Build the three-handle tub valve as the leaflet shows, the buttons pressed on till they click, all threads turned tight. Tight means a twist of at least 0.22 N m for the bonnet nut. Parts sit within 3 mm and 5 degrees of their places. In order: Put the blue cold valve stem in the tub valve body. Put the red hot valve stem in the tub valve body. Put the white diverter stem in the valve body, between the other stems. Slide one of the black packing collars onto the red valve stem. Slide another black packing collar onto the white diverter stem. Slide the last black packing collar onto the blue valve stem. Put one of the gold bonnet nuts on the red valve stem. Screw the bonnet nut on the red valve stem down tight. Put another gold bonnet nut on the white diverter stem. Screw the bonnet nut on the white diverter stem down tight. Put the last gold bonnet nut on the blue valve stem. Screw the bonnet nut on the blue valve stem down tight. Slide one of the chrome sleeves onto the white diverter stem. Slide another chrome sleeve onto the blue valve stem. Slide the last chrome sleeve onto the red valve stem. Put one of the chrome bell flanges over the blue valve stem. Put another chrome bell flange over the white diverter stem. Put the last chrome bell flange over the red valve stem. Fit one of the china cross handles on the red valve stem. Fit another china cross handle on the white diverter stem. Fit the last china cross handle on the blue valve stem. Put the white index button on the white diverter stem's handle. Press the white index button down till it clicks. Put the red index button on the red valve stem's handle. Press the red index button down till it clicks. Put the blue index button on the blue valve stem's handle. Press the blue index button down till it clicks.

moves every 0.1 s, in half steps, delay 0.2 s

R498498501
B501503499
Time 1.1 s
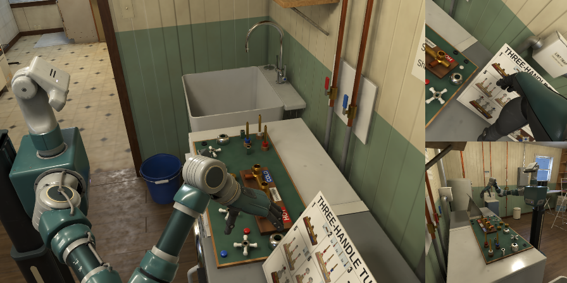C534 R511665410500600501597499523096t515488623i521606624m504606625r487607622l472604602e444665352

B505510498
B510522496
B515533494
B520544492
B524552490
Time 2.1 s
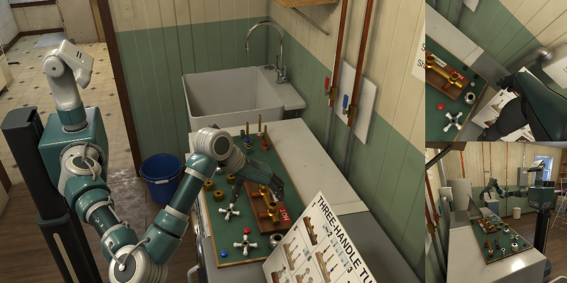C534 R516664438500600501598499519096t515488623i521606624m504606625r487607622l472604602e446665381

B527559488
B524553489
B521546490
B517538493
B512527495
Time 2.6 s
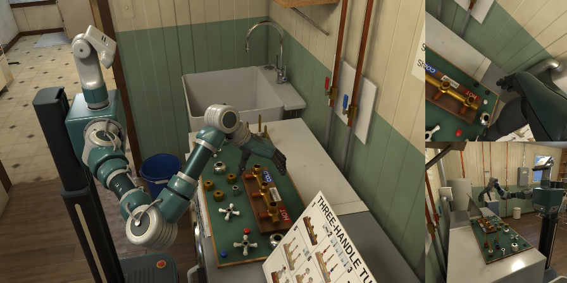C534 R522664464500600501599500515096t515488623i521606624m504606625r487607622l472604602e449665410

B507516497
hold
hold
hold
hold
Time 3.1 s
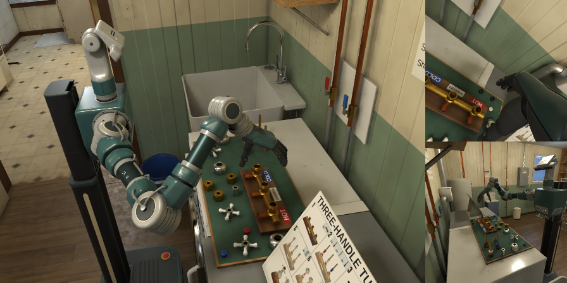C534 R524664473500600501599500513096t515488623i521606624m504606625r487607622l472604602e451665422

hold
hold
hold
hold
hold
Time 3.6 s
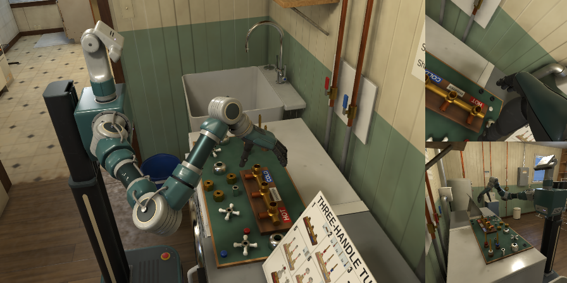C534 R524664473500600501599500513096t515488623i521606624m504606625r487607622l472604602e451665422

hold
Ri501500500m501500500r500484501l500495502
Ri502500500r500456492l502471507
Rm502500500r502438465l506442491
Ri502500500r503451448l507441464
Rr503477457l505466455
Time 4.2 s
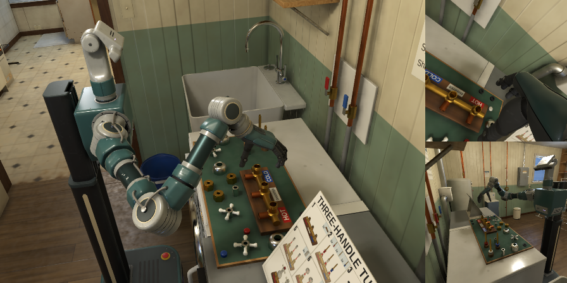C534 R524664473500600501599500513096t515488623i522605624m505606625r487576619l473586608e451665422

Rr501496479l501493467
Rl500501486
R497498504t500501500i500496501m500498500r500501495l500500494
R497498518t500507501i500490501m500493500
R496500538500502498500t500511501i500486501m500488500
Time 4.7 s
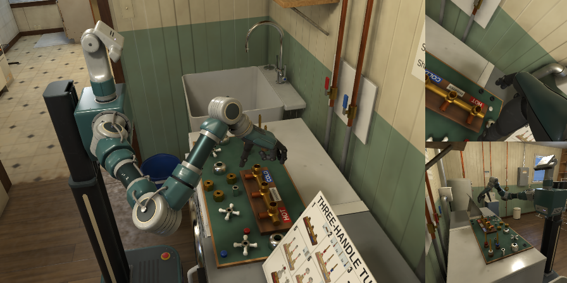C534 R524664473500600501599500513096t515488623i524605624m506606625r490540570l479539562e451665422

R497502560t500514501i500488500m500488500
R496504576500504498500t500513500i500489500m500488500
R496508594500504498500t500512500i500489500m500488500
R495512609500504498500t500513500i500489500m500488500
R495518614498504498500t500514500i500489500m500488500e557496553
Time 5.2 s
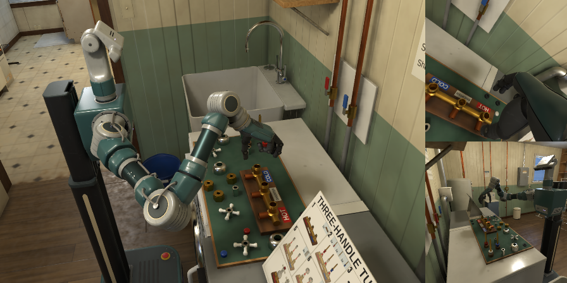C534 R523665485501600501599498511069t515504624i524587626m506590625r490540566l478539559e457666427

R495520614498504498500t500512500i500488500m500488500e553486553
R495524613500504498500t500510500i500489500m500488500e550482556
R495526613500504498500t500508500i500494500m500495500e549484560
R495528613500504498500t500502500i500497500m500495500e547482562
R495528613500504498500t500503500m500497500e546480570
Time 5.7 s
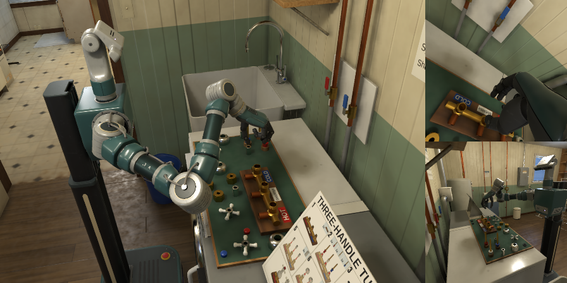C534 R523670513503600500600497508033t515522624i524569626m506571625r490540566l478539559e472665441

R495530613500504498500t500503499i500497499m500497499e543478573
R495530613501504496500t500501500i500499500m500499500e540486581
R495530613t500504499i500497499m500497499e536484582
R495528613500504498500t501511498i499495499m500494499r500500498l501501498e533484590
R495528613500504498500t500500501i500501500m501500500r499500500l501500500e528490595
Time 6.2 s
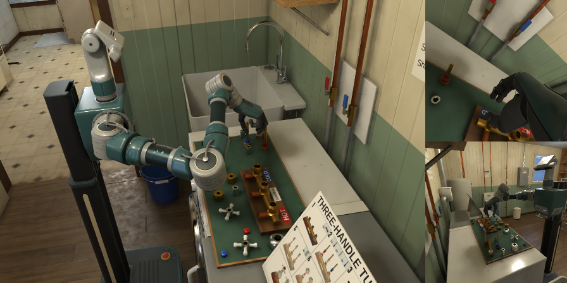C534 R522678541505600500600495504026t515526624i524566625m506568625r490540566l478539559e483660459

R495528613501504496500t500497501m500502501r500500501e522482594
R495524609501504496500e516480594
R496518603501504496500e512474591
R495516586500504498500
R496508566
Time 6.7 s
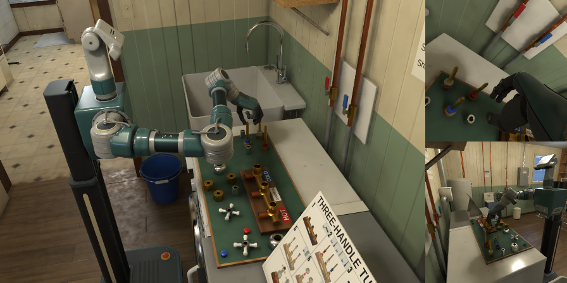C534 R522685568507600500600493501025t515527624i524567625m506567625r490540566l479539559e490655483

R496504538
Re498484510
hold
hold
R498500502
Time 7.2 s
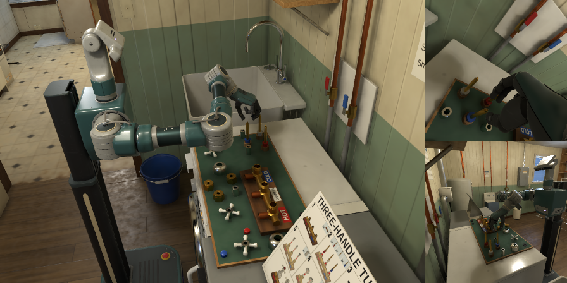C534 R521687580508600500600492499026t515526624i524567625m506567625r490540566l479539559e491652497

R495500503
R491502507
R487510506
R489524504
R494542501t500504500i500496500m500496500
R498560502t500504499i500499500m500498499r500500499
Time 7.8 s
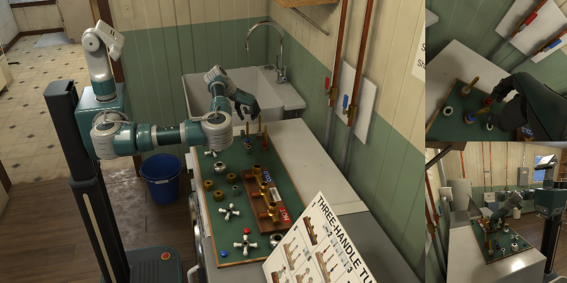C534 R520687580508600500600492500026t515526624i524567625m506567625r490540566l479539559e491651497

R498572502t500502500m500499500r499500500
R498574502t500501500i500499500m500499500
R498562500t500506499i499496499m500497499r500500499l500500499
R498546500t500501500i500497500m500498500r501500500l500500501
R498528502t500504499m500498499r500500499l500500499
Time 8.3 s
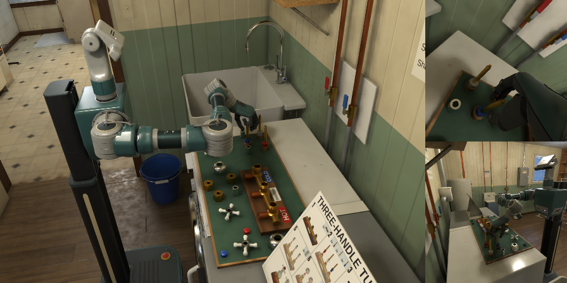C534 R520702581508600500600492500021t515529624i524565625m506565625r490540566l479539559e490658497

R496514501t500498501i500501501m500500501r500500501l500500501
hold
hold
Rt500503500i500495500m500496500
Rt500506500i500494500m500495500
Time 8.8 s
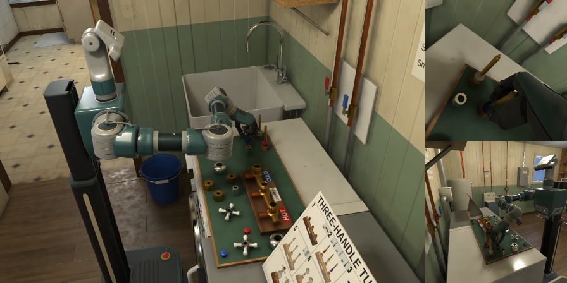C534 R520709581508600500600492500017t515531625i523563626m506563625r490540566l479539560e490662496

Ri500494500m500495500
Rt500505500i500494500m500495500
Rt500505500i500494500m500495500
Rt500503500i500493500m500494500
Rt500505498i500497498m500498498r500500499l500500499
